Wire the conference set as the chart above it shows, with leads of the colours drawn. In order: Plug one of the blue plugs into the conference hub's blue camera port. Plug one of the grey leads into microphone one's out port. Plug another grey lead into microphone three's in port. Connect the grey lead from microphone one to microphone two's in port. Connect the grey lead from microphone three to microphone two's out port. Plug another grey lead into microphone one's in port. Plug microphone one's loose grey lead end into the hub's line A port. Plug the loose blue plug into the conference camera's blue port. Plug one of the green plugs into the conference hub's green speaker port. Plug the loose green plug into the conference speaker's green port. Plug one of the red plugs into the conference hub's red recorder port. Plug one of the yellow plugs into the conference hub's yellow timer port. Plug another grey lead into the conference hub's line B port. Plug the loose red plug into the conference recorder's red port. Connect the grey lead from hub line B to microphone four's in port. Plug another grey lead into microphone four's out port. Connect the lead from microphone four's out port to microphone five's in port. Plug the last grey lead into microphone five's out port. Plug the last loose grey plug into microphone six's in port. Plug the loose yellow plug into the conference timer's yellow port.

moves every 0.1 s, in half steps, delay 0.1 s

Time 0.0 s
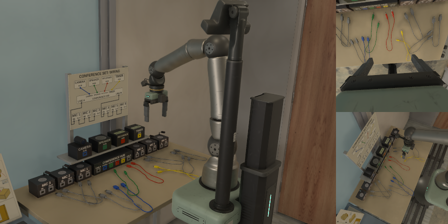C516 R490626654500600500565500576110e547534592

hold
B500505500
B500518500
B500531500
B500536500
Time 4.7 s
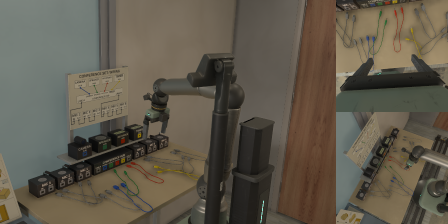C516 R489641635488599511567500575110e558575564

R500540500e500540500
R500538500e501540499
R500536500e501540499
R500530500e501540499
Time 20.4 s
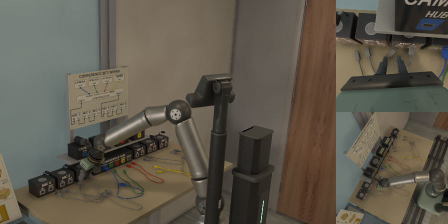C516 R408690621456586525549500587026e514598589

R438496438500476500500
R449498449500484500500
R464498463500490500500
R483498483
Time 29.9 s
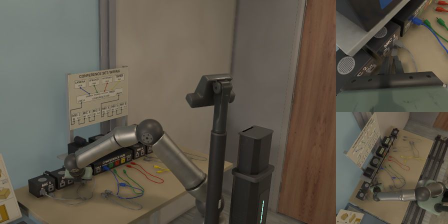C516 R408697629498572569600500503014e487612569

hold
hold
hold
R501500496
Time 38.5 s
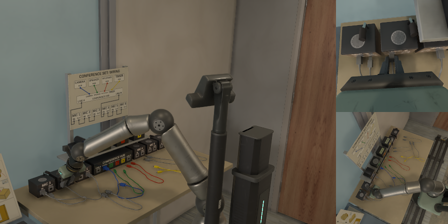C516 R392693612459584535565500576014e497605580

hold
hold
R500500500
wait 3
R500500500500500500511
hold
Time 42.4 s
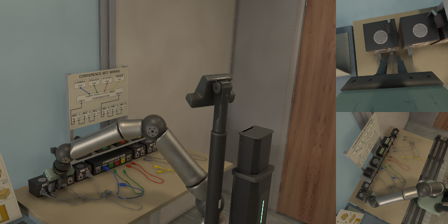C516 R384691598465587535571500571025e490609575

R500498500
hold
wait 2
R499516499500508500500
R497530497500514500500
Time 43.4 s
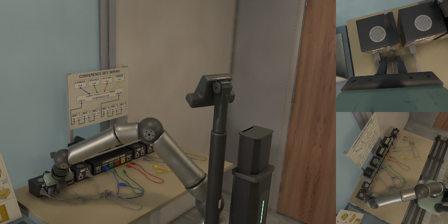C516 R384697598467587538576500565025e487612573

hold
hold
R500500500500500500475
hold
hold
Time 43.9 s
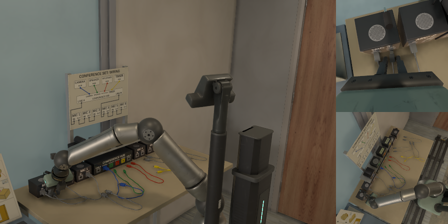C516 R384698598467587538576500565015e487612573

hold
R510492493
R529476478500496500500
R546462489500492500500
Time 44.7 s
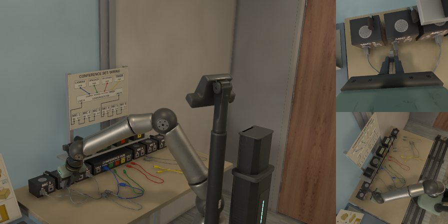C516 R397689605464587534569500572014e500603575

R523526563500492500500
R505526541501496499500
R500514517501498499500
hold
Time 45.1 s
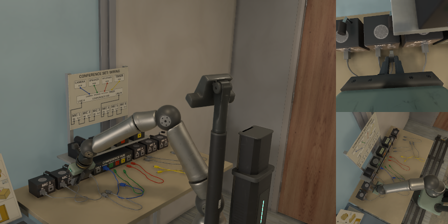C516 R402693616462587533565500576014e503601581

hold
R494500503
R490498507
R490500507
R490500507
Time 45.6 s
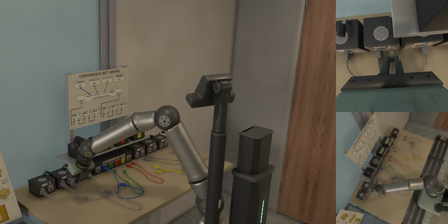C516 R401693617462587533565500576014e502602582

R488500510
R486500512500500503500
R482500516503500506500
R478500520504500507500
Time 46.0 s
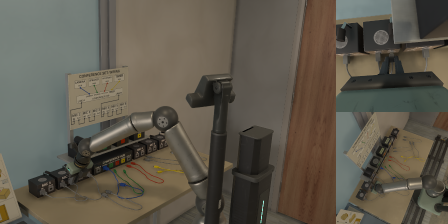C516 R399693618463587532565500576014e501603583

R475500523506500508500
R477500525
R478500523
hold
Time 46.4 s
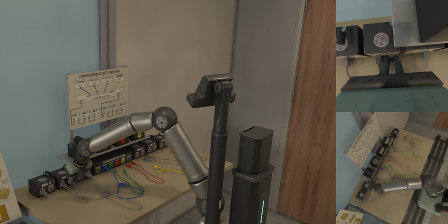C516 R398693619462587533565500576014e500604583

R478500523506500508500
hold
R479500522504500507500
R490500510502500504500
R500498500499500501500
R503498497
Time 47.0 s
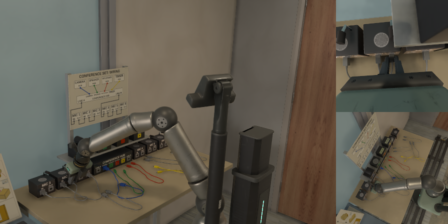C516 R398693619462587533565500576014e500603583

hold
hold
R500500500
hold
hold
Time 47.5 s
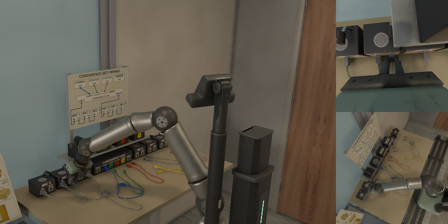C516 R398693619462587532565501576014e500603583

hold
R501500499500500500511
hold
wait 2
R507496496
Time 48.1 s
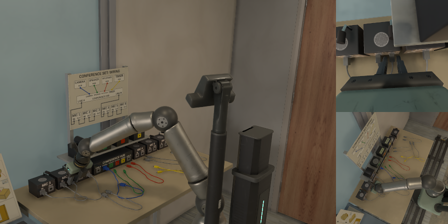C516 R398693619462587532565501576025e500603583

R526490484
R549486472500498500500
R568486463501494499500
R578490458500492500500
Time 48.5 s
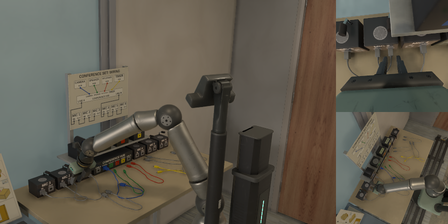C516 R404692616461587532565500576025e506600581

R584494458500494500500
R585496460499494499500
R584496458499492499500
R578498461500494500500
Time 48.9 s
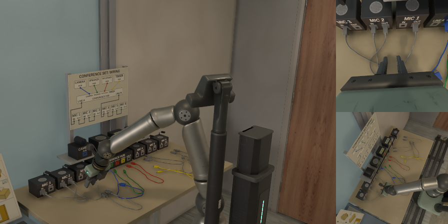C516 R422690606460586530560500580025e523593576

R567498467501496499500
R546498478500496497500
R521500490
hold
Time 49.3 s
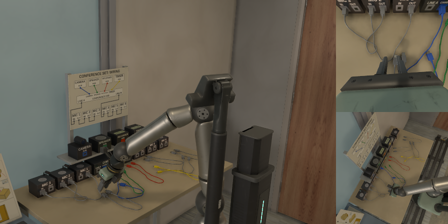C516 R437689599459586529557500582025e537590573

R500500500
hold
R500504500500506500496
R504510504500518500500
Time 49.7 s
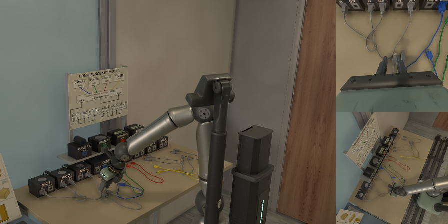C516 R437689599459587529557500582025e537590572

R507518507500526500500
R507522507500526500500
R504526504500520500500
R504526501500510500500
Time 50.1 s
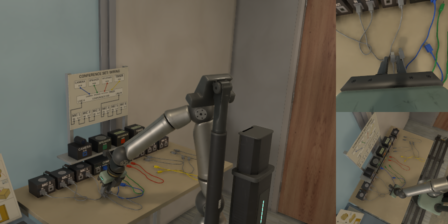C516 R439693600465587535571500571021e534590573

R503522500
hold
R500504500
hold
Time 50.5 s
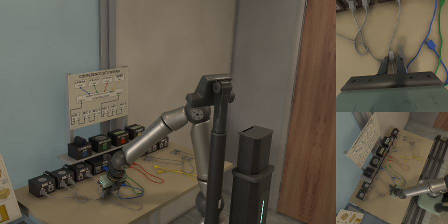C516 R439697600466587536573500569021e531591573

hold
R500498500500500500479
hold
hold
hold
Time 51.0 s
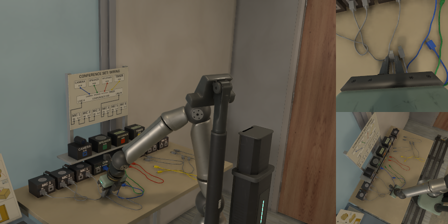C516 R439697600466587536573500569014e531591573

R499494501
R494476506
R482466519500498500500
R459476541500494500500
R441490559500494500500
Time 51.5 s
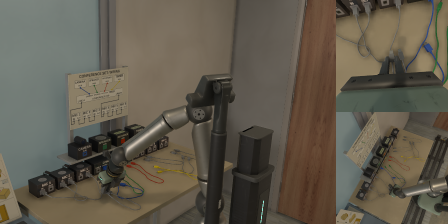C516 R437693602465587536572500569014e532591573

R435496565500494500500
R432498565501492501500
R432502565501492501500
R438504560499494501500
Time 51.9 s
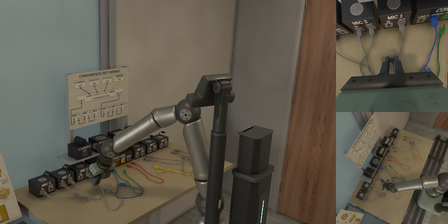C516 R423691616464587534568500573014e520594578

R449508548499494501500
R465508533
R483504515
hold
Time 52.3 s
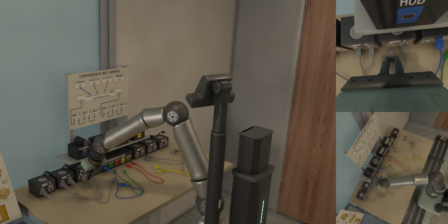C516 R412693627462587532565500576014e510598585

R500500500
hold
hold
R496498502
R490498504
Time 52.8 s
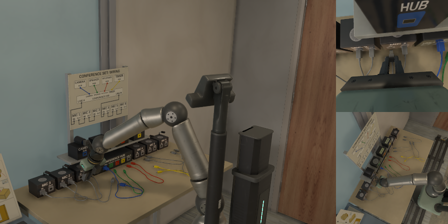C516 R412693627462587532565500576014e510599585

R490500507
R490500507
R489500509501500501500
R486500512
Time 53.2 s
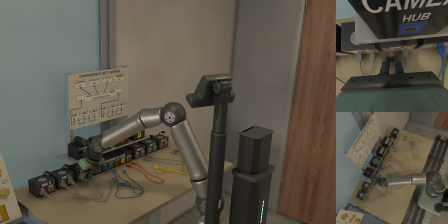C516 R410693629462587532565500576014e508599586

R482500516504498504500
R479502519506498506500
R476502522504500507500
R476502522
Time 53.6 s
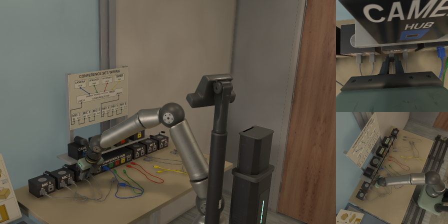C516 R408693630462586533565499576014e507600587

R478500520504500507500
hold
hold
R490500510502500504500
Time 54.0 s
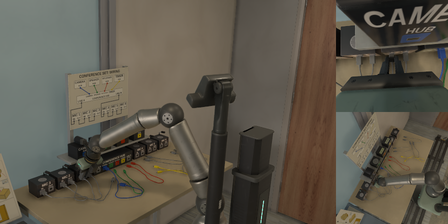C516 R408693630462587533565499576014e506601587

R500498500499500501500
R503498497
R503498497500500500500
hold
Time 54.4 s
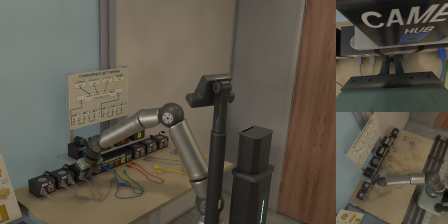C516 R408693630462587533565500576014e507600587

hold
R500500500500500500500
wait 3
R500500500500500500512
hold
hold
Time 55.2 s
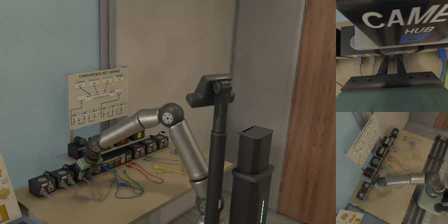C516 R408693630462587533565500576026e507600587

hold
R507494498500502500500
R520482497500510500500
R531474496500518500500
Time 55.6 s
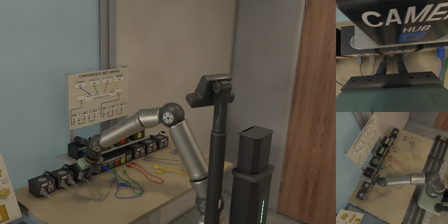C516 R409692630463587533566500575026e507600587

R538482500500526500500
R543492507500534500500
R544498509500536500500
R544500509500536500500
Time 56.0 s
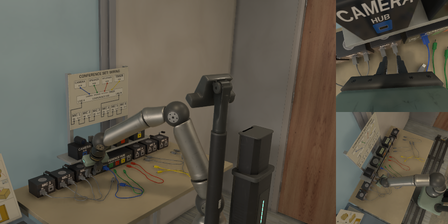C516 R418689631470586541581500559026e512597582

R546502510500536500500
R546502510500536497500
R544502509500534497500
R544500509500534500500
